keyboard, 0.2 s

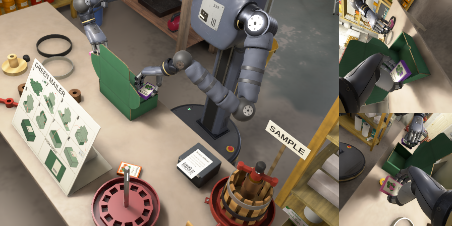R -211 1026 1316, 1 100 0, 65 0 -76, 48, tips 16 13 125, 21 76 125, 3 76 125, -13 76 121, -27 72 109. L 7 1019 1085, -25 93 -27, 80 4 -60, 48, tips 15 -16 125, 21 -79 125, 4 -78 125, -13 -73 122, -27 -75 109. Base. Camera 1140, 7 73 68, 100 -10 0

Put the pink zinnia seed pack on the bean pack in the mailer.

R> d5 r4 s4 e1 x15 L> a34 f5 w31 e5 l2 x15
